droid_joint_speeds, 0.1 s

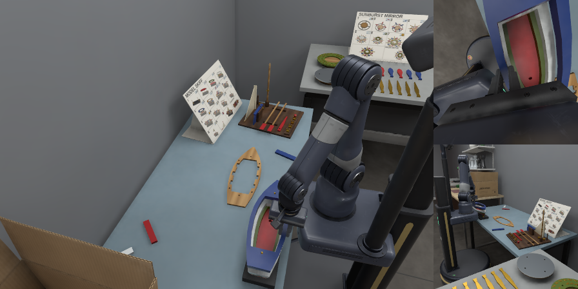R joints -49 14 129 -2 36 145, 218 177 881, 2 -1 -100, 100 -9 2, 14. Torso joints 478. Base. Camera 237 832 1788, 23 -74 -64, -97 -26 -4

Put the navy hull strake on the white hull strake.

[0.00, 0.00, 0.00, 0.00, 0.00, 0.00, 1.00, 0.000, 0.000, 0.000, 0.00]
